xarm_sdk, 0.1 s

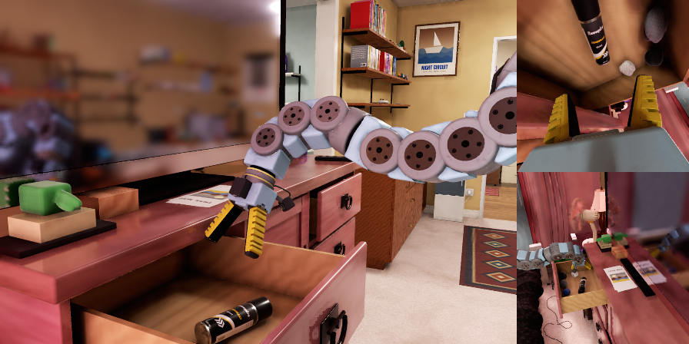R 699 68 996, 17 50 -85, -95 31 -1, 92. Base. Camera 279 723 1262, 47 -87 -15, -88 -48 0
arm.set_servo_cartesian([699.4, 67.6, 995.9, -179.6, 32.0, -108.1])
arm.set_gripper_position(848)
base.move(0.0, 0.0, 0.0)

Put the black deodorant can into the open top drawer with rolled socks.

arm.set_servo_cartesian([701.6, 69.9, 1000.9, -180.1, 31.9, -108.1])
base.move(0.0, -0.1, 0.0)
